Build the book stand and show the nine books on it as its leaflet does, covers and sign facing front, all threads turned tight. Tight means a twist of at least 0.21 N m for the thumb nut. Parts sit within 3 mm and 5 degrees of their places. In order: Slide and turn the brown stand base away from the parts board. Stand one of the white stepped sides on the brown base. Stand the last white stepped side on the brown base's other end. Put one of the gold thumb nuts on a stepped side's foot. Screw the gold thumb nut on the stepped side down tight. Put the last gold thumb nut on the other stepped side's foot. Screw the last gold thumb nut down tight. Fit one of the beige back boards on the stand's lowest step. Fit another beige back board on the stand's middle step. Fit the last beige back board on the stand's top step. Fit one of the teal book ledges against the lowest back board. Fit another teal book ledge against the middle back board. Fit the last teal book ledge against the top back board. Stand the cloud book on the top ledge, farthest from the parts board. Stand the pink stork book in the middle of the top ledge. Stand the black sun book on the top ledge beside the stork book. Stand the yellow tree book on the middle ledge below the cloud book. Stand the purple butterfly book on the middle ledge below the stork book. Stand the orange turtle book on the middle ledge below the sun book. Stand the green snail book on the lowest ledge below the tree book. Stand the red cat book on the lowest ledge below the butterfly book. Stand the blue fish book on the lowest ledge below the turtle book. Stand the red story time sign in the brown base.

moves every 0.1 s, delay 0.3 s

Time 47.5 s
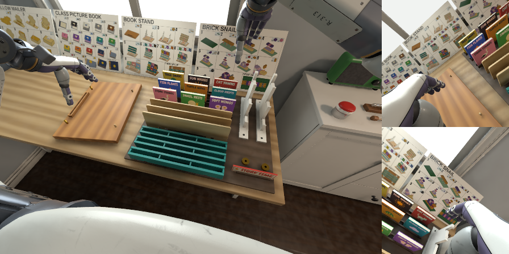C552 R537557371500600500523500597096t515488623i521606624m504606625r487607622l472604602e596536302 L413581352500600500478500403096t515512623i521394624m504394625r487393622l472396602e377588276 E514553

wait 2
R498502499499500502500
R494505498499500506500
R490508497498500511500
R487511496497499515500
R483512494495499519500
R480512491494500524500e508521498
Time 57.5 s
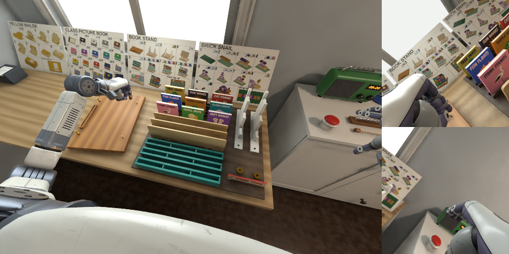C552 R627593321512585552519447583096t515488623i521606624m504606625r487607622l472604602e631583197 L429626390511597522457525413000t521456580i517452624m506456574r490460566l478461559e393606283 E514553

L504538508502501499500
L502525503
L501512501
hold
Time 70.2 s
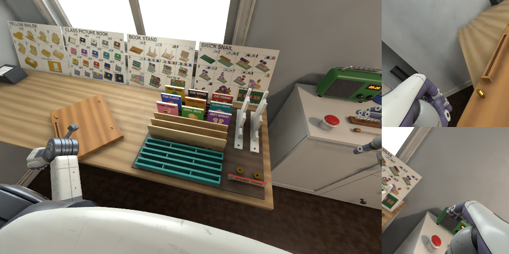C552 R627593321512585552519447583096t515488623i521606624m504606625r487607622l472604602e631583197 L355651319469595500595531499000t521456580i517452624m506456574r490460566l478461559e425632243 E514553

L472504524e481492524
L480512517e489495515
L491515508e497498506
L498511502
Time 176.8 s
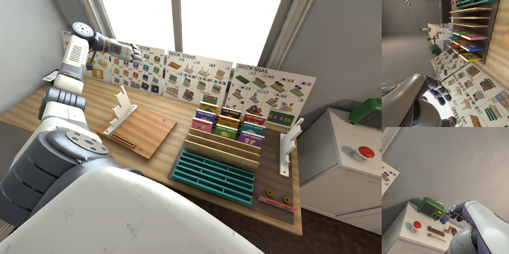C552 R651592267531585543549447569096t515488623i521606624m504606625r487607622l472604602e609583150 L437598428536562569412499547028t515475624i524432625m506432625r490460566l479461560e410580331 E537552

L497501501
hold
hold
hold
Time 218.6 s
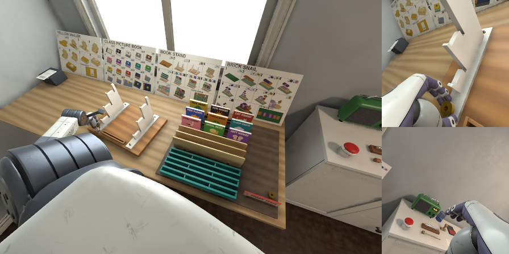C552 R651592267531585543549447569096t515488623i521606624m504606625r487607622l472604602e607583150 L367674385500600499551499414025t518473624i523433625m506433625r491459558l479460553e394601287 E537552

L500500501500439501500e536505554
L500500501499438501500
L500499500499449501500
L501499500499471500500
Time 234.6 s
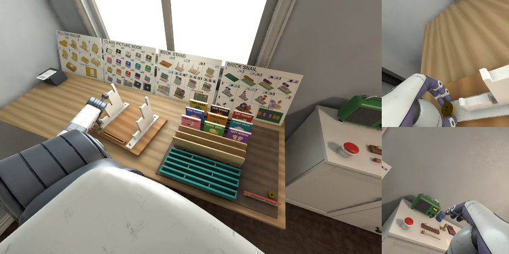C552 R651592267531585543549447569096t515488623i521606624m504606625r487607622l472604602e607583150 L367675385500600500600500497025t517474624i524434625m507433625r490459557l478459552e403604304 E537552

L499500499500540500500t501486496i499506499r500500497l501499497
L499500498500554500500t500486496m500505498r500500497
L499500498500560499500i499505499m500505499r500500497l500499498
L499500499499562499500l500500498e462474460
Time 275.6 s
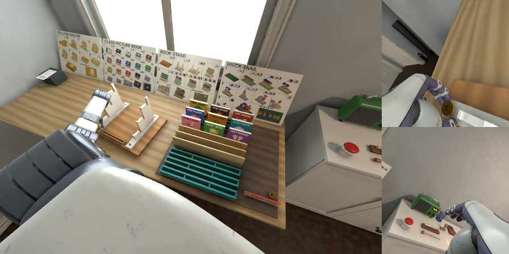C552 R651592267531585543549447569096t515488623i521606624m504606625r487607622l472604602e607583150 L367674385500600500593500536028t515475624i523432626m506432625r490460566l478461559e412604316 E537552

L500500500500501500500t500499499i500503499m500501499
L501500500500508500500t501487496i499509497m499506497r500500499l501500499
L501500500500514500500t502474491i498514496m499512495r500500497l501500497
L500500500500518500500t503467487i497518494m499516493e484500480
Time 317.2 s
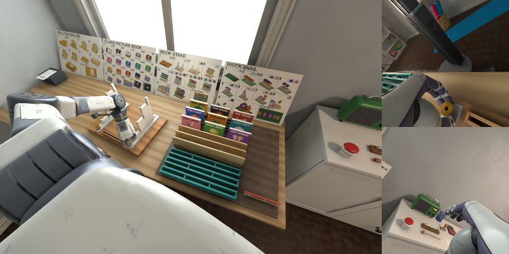C552 R651592267531585543549447569096t515488623i521606624m504606625r487607622l472604602e607583150 L419674359501600500468500595020t516471624i524436625m506436625r490458557l479459552e398576323 E537552

L499500500500441500500i500499500
L500499500500440500500t499501500r500500502l501500502
L500499500500446499500i500499500l501501504
L500499500500451499500i500499500
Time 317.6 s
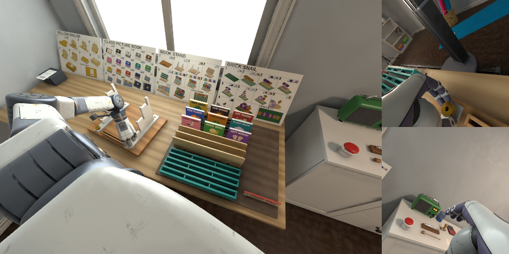C552 R651592267531585543549447569096t515488623i521606624m504606625r487607622l472604602e607583150 L420674359501600500444500583026t517474624i523433625m506433625r490458558l478460553e396574321 E537552

L500500501500456499500m500499500r500500502l500500503
L500500501500458500500l500500502
L500501500500460500500t499500500r499500502l500500502
L498501499500469501500i501504500m501504500r500501505l500500502
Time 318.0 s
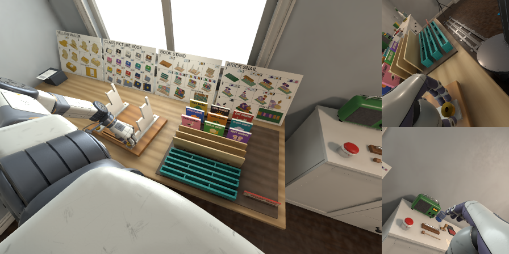C552 R651592267531585543549447569096t515488623i521606624m504606625r487607622l472604602e607583150 L420674359501600500402501521028t516475624i523432625m506432625r490458560l479461556e391561320 E537552

L498501499500488501500t500499500
L500500500500510500500t500498500i500499500m500499500r500501503
L501500500500527499500t500493499i499500500m500500499r499500500
L500500500501536500500t501488497i499504499m500504499r500500497l500500498
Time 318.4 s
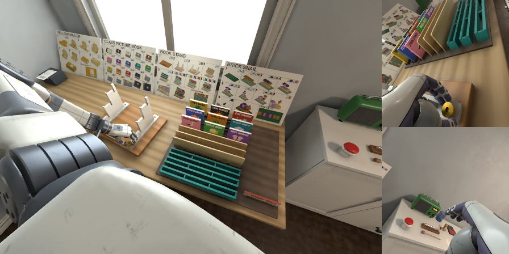C552 R651592267531585543549447569096t515488623i521606624m504606625r487607622l472604602e607583150 L420674359501600500405501469028t515475624i523433625m506432625r490459563l479461559e393551324 E537552

L500500500501542500500t501482495i499507498m500507498r500500497l501500497
L500500500500545500500r500500497
L500500500500549501500i499506498r500500497l501499498e504536496
L500500500500553501500r500500497l501499498
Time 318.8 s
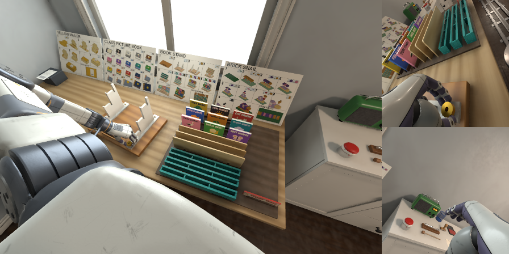C552 R651592267531585543549447569096t515488623i521606624m504606625r487607622l472604602e607583150 L420674359501600500400501496022t516472624i523435625m506435624r490460565l478461559e392556322 E537552

L501500500500558501500t500486496m500505498r500500497l500500498
L500500499500561501500r500500497l500500498
L500499500500557501500t500489497i500505499m500504499
L500499500499534500500t500496499i500502500m500501500r500500501l501500500
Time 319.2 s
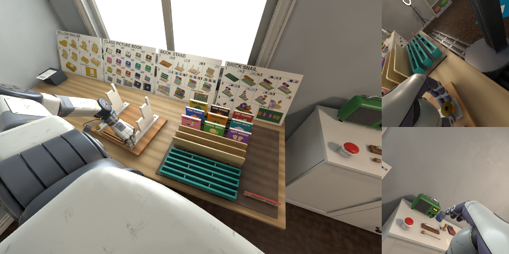C552 R651592267531585543549447569096t515488623i521606624m504606625r487607622l472604602e607583150 L419674359501600501418500558020t516471624i523435625m506436624r490460561l479460555e393569320 E537552

L500500500499506500500t500501500i500499500m500499500l501500501
L500500499500475500500t500502500i500498500m500498500
L500500499500453500500l500500501
L499500499499441500500i500499500
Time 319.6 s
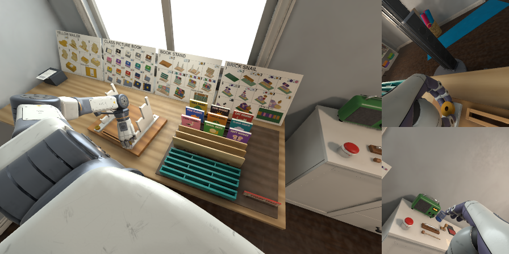C552 R651592267531585543549447569096t515488623i521606624m504606625r487607622l472604602e607583150 L419674359501600500475500597021t516471624i523435625m507435625r490460559l479460554e398577323 E537552

L500500500499439500500i500501500
L500499501500444500500
L501499501500450500500
L501499501500454499500
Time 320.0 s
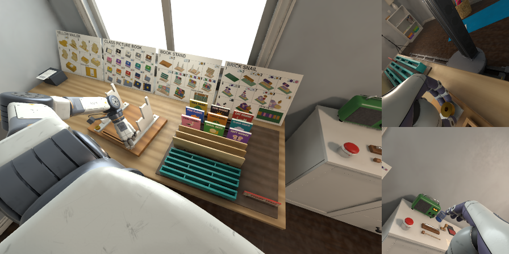C552 R651592267531585543549447569096t515488623i521606624m504606625r487607622l472604602e607583150 L419674358501600500431501572026t516474624i523433625m507433625r490460561l479460555e394573320 E537552

L501500501500457499500
L500500500500460500500
L499501499500466501500t499500500i500499500m500499500r500500506l500501505
L498501499500484501500t500495499i500501500m500501500r500500505l500501504
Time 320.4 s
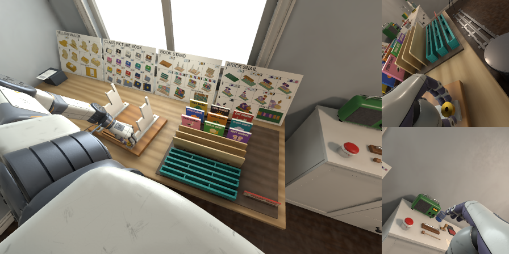C552 R651592267531585543549447569096t515488623i521606624m504606625r487607622l472604602e607583150 L420674359501600499400501509025t516474624i523434625m507433625r490460561l479460555e391559320 E537552

L500500500501505500500t500489498i500504499m500504499r500499501l500500501
L501500501501524499500t501485496i499507498m499507498r500500497l501500497
L501500500500534499500r500500497l501499497
L501500500500541500500t500486496i499506499r500500497l501499498e495528489
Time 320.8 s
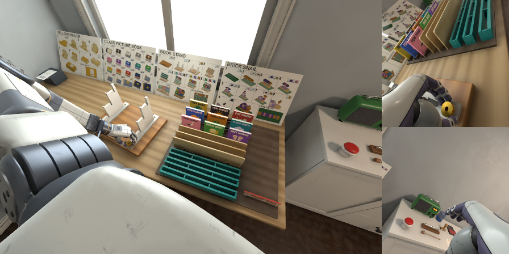C552 R651592267531585543549447569096t515488623i521606624m504606625r487607622l472604602e607583150 L419674359500600499406500467025t515473624i523434625m507433625r490460565l479461559e393551324 E537552

L501500500500545501500r500500497l500500498
L501500500500549501500l500500498
L500500499500554501500r500500497l500500498
L500500500500559500500
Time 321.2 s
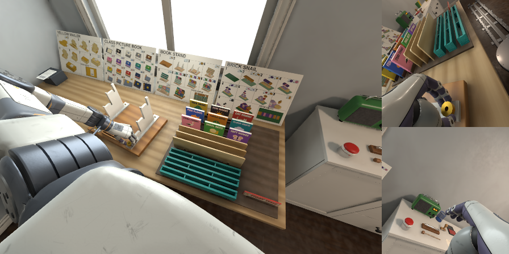C552 R651592267531585543549447569096t515488623i521606624m504606625r487607622l472604602e608583150 L420674359501600500400501508020t516471624i523435625m506436624r490460562l479460556e392558321 E537552

L500500500500561500500r499499498l500499498
L500500500500558501500t500489497i500505498m500503499
L500500500500537501500t500496499i500502499m500501499r500500501l501500500
L500500500500509501500t500501500i500499500m500499500l500501501
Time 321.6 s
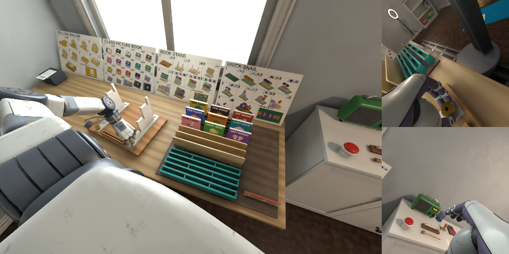C552 R651592267531585543549447569096t515488623i521606624m504606625r487607622l472604602e607583150 L419674359501600500430500572020t516471624i523435625m505436624r491460558l479460553e394572320 E537552

L500500499500477500500t500502500i499498500m500498500
L500500499500455500500
L499500499499442500500i500499500
L499500500499440500500
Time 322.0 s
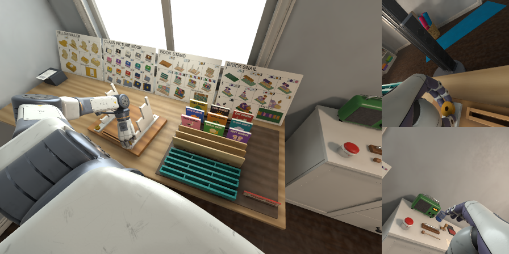C552 R651592267531585543549447569096t515488623i521606624m504606625r487607622l472604602e607583150 L419674359501600500474500597022t516472624i524434625m505435624r490460558l479460553e398577323 E537552

L500499501500444500500
L501499501500449499500
L501499501500453499500
L500500500500456499500
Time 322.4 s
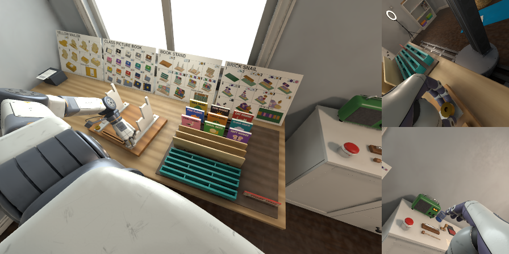C552 R651592267531585543549447569096t515488623i521606624m504606625r487607622l472604602e607583150 L420674359500600500418501557025t516474624i523433625m505434624r490460559l478460553e393569320 E537552

L500500500500458500500
Re500500500 L499501499500464501500e504481506
L498501499500479501500
hold
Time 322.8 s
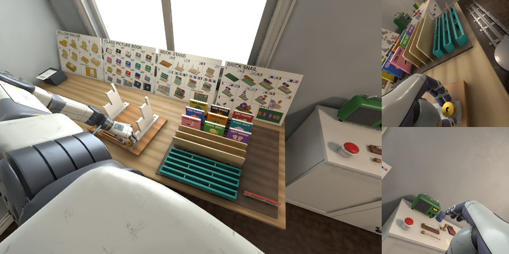C552 R651592267531585543549447569096t515488623i521606624m504606625r487607622l472604602e607583150 L420673359501600500400501495026t516474624i523433625m505434624r490460559l478460553e392556322 E537552

hold
hold
L501500499500505500500t499498500i500502500m501501501r500500507l501501507
L501500499500512500500i500499500m501499501
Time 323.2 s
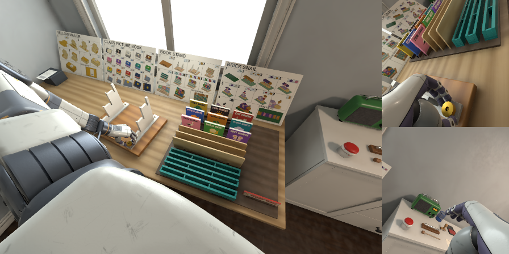C552 R651592267531585543549447569096t515488623i521606624m504606625r487607622l472604602e607583150 L419674359501600500407501463025t516474624i523433625m505434624r490460559l478460553e393551323 E537552

L501500500500523500500t500493499i500502500m500502500r500500504l500500503
L501500500500533499500t501488497i500504499m500504498r500500497l500499498
L501500500500539500500t500490497r500500497l501500497
L501500500500545500500t499489497r500500497l501499497
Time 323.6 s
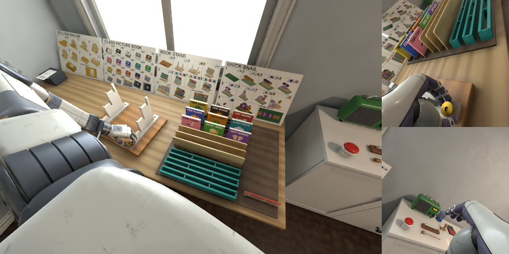C552 R651592267531585543549447569096t515488623i521606624m504606625r487607622l472604602e607583150 L419674359500600500405501470024t515473624i523434625m506434625r490460564l479461558e393551323 E537552

L501499501500549500500t498488497i499503500m500504499r500500497
L501500500500553500500l500500498
L501500500500557501500t498487496i500504499m500506498r500500497l500500498
L502500500500560501500t498487496i500505498m500507498l500500498
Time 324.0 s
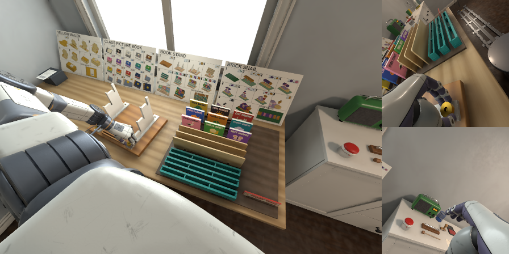C552 R651592267531585543549447569096t515488623i521606624m504606625r487607622l472604602e608583150 L420674358501600500402501520020t517470624i523436624m506435624r490460562l479461556e392560321 E537552

L502500500500560500500t498488497i500504499
L502499500500542500500t499494499i499501500m500502500
L502500500500515500500t500501500i499499501m500499500r500500501l500500501
L502500499499483500500t500502500i500497500m500497500
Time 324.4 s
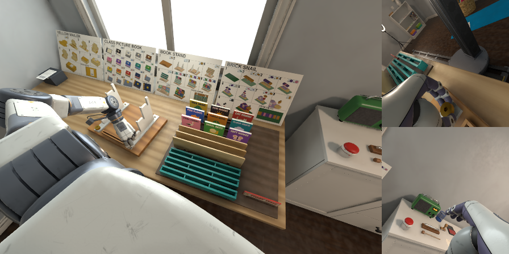C552 R651592267531585543549447569096t515488623i521606624m504606625r487607622l472604602e607583150 L419674358500600500443500582019t517470624i523437624m506435624r491460558l479460553e396573322 E537552

L502500499499458500500i500498500
L500500499500445500500m500499500
L499500500500440500500
L499500499500442499500
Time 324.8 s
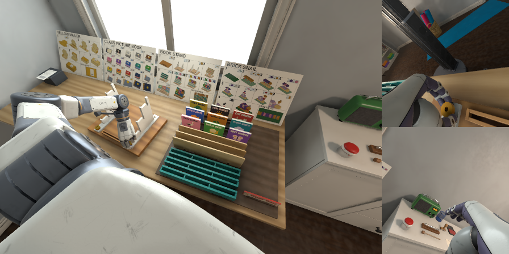C552 R651592267531585543549447569096t515488623i521606624m504606625r487607622l472604602e607583150 L419674359501600500467500594023t518473624i523435625m506434625r491460559l479460553e398576323 E537552

L501499500500446499500t500498499
L501499500500451499500
L501499501500454500500
L500500500500458500500
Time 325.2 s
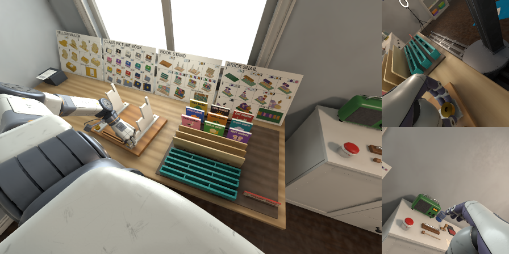C552 R651592267531585543549447569096t515488623i521606624m504606625r487607622l472604602e607583150 L420674358500600500410500544025t517474624i523434625m506433625r491460559l479460554e392566320 E537552

L499501499500465500500t499500500i501499500m500499500r499500507l500501506
L498501499500483500500t499496500i500501500m500502500r499500506l500501505
L499500499500505500500t500491498i500504499m500504499r500499502l500500502
L501500501501525500500t501486497i499507499m500507498r500500497l501499497
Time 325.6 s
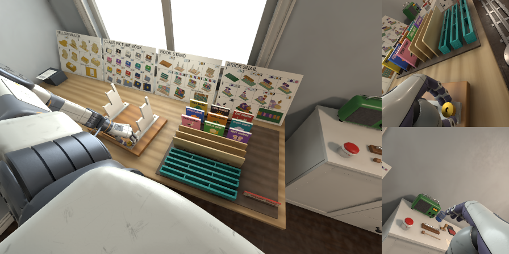C552 R651592267531585543549447569096t515488623i521606624m504606625r487607622l472604602e607583150 L420674359501600500402501482026t516474624i523434625m506433625r491460559l479460554e392553322 E537552

L501500501501536500500i499506499r500500497
L501500500500543500500t499487497i499505499m500506499r500500497
L500500500500548500500r500500497l500500498e501531495
L500500500500552501500t498486496i500506498m500505498l500500498
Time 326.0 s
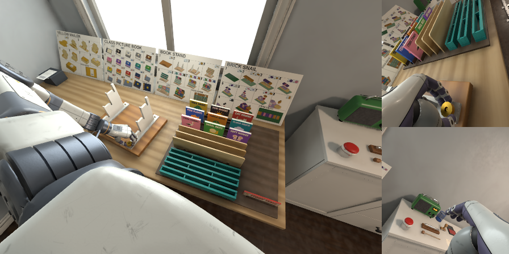C552 R651592267531585543549447569096t515488623i521606624m504606625r487607622l472604602e607583150 L420674359501600500402501481020t517471623i523437625m506435624r490460563l479461557e392553323 E537552

L501500500500557501500r500499497l500499498
L501501500500561501500t498488497i500505499l500499498
L501500500500561500500i499504499r500499498l500499498
L501500500500555500500t499492498i499503499m500503499
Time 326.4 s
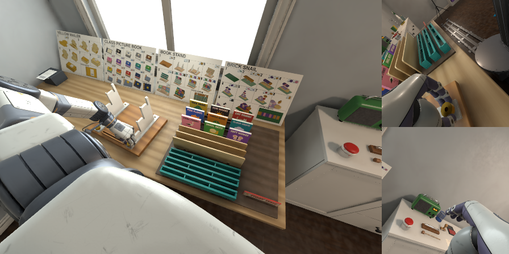C552 R651592267531585543549447569096t515488623i521606624m504606625r487607622l472604602e607583150 L420674359501600501409501542019t517471624i523437625m506436625r490460559l479460554e393564321 E537552

Lt500497500i500501500m500501500r500500501l500500501
L501500500500503501500t500501500i500499500m500499500
L501501499499472500500t500502500i500497500m500497500
L501501499499451500500
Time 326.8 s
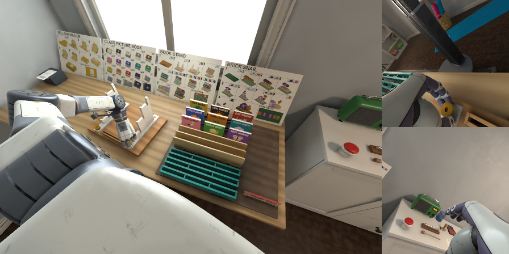C552 R651592267531585543549447569096t515488623i521606624m504606625r487607622l472604602e607583150 L419674359501600500467500594020t516471624i523438625m507436624r490459557l478459552e398575324 E537552

L500500500499441500500
L500499500500440500500
L500499500500443499500t500499499
L500499500500446499500
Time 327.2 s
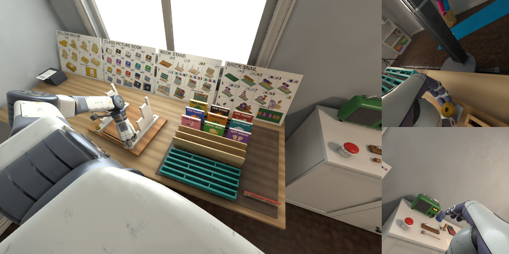C552 R651592267531585543549447569096t515488623i521606624m504606625r487607622l472604602e607583150 L420674358501600500445501583026t517474624i524435625m507433625r490459558l478459553e396574323 E537552

L500499501500452499500
L500500500500455500500
L500501500500459500500t499501501i500501501m500501501r500501504l501502504
L498501499500473501500t499498500i500500501m500501500r500501508l501502506
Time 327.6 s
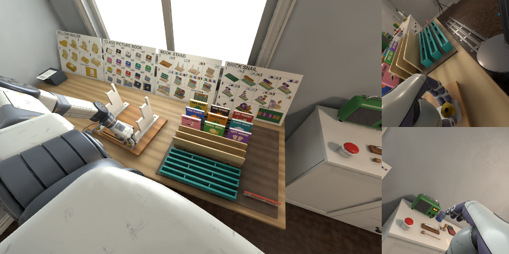C552 R651592267531585543549447569096t515488623i521606624m504606625r487607622l472604602e607583150 L420674359501600500402501520026t516475624i524434625m507433625r490459558l478459553e392561321 E537552

L498500499500494501500t500492499i500503499m500503499r500500505l501501504
L500500500501516500500t501485497i499507498m499507498r500499499l500499499
L501500501501532499500t501485497i499508498m499508498r500500497l500500497
L501500501501540500500t500486496r500500497l500500498
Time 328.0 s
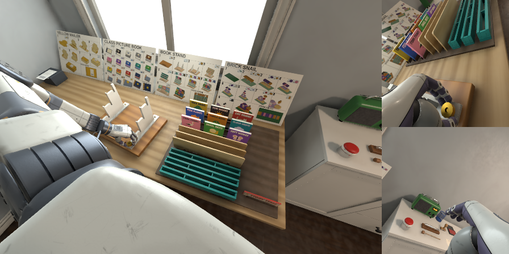C552 R651592267531585543549447569096t515488623i521606624m504606625r487607622l472604602e607583150 L420674359501600500405501467027t516475624i524434626m507433625r490460563l479461557e393552323 E537552

L501500500500545500500r500500497l501499498
L500500500500550501500t498487496l501499498e503534498
L500500500500555501500t498488497i500504499r500500497l500499498
L501500500500559501500t498489497m500504498l500500498
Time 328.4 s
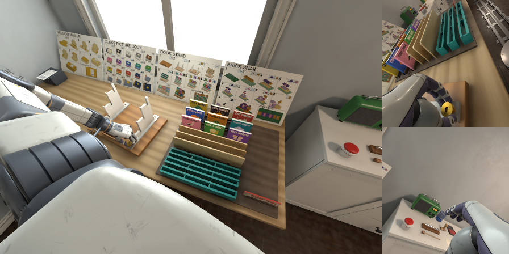C552 R651592267531585543549447569096t515488623i521606624m504606625r487607622l472604602e607583150 L420674359501600501400501501019t517471624i523438625m506437625r490460562l479461556e392557322 E537552

L501501500500560501500t498490497r499499498l500500498
L501500500500561501500t498491498i499503499m501503499
L501500500500545500500t499496499i500501500m500501500
L501500500499519500500t501500500i500499500m499500500r501501501l500500501
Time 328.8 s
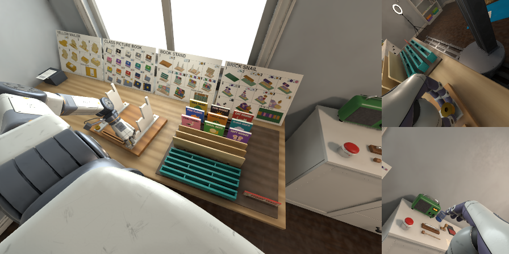C552 R651592267531585543549447569096t515488623i521606624m504606625r487607622l472604602e607583150 L419674358501600501426500567019t517471624i524438625m506437625r491460558l479459553e394569321 E537552

L501501500499486500500t500502500i500498500m499498500
L501501500500460500500t499503500i500497500m500497500
L500500499500445500500t499502500
L499499500499441500500
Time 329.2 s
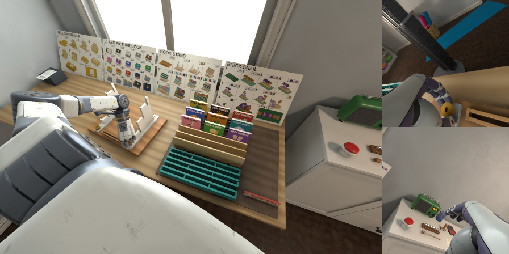C552 R651592267531585543549447569096t515488623i521606624m504606625r487607622l472604602e607583150 L419674358501600500475500597021t517472624i524437625m506436625r490459558l479460552e398576324 E537552

L500499500499441500500t500499500i500498500m500499500r500500501l500500501
L500499501500445499500
L500499500500449500500t499499500i500498500m500499500r499500502l501501502
L500500500500453500500t499500500l501502503
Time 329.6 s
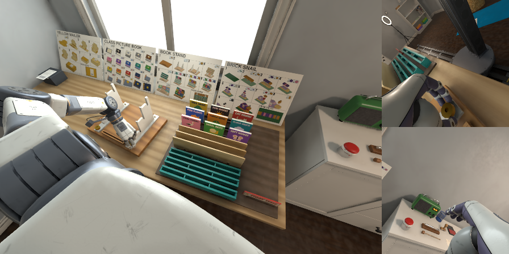C552 R651592267531585543549447569096t515488623i521606624m504606625r487607622l472604602e607583150 L420674358501600500422501563027t516476624i524434625m506433625r491460558l479460553e394569321 E537552

L500501500500457500500r500500502
L499501499500465500500t500499500m501500500r500500506l500500505
L498501499500484501500t500493499i500502500m501502500r500500504l500500503
L499500499501505500500t501488498i499505499m500505499r499499500l500499500
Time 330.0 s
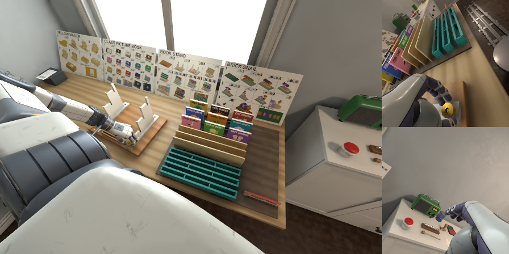C552 R651592267531585543549447569096t515488623i521606624m504606625r487607622l472604602e607583150 L420674359501600500400501496028t515475624i524432625m506432625r490460560l479461555e392556322 E537552

L501500500501525500500t500499500i500501500m500501500r500500499l500500499
L501500501500536499500t500499500r500500501l500500501
L501500501500543500500t500492498i500502500m500503499r500500501l501500500
L500500501500549500500t500485496i499506499m500506498r500500497l501500498e502531496
